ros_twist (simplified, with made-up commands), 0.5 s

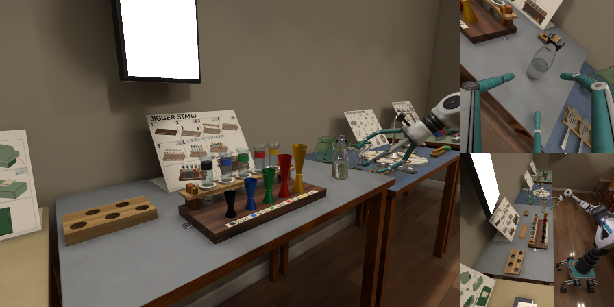R 432 -662 76, 75 14 -64, 18 -98 -1, 115, tips 0 -64 199, 55 32 200, -55 32 200. Base. Camera 144 302 308, 71 -67 -21, -69 -73 -3

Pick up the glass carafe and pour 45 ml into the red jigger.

twist: {linear: {x: 0.099, y: 0.026, z: -0.027}, angular: {x: -0.01, y: 0.00, z: 0.00}}
gripper: {position: 0.115}
thumb: {thumb_x: 0.000, thumb_y: 0.000, thumb_z: 0.000}
index: {index_x: 0.000, index_y: 0.000, index_z: 0.000}
middle: {middle_x: 0.000, middle_y: 0.000, middle_z: 0.000}
cmd_vel: {linear: {x: 0.000, y: 0.000}, angular: {z: 0.000}}
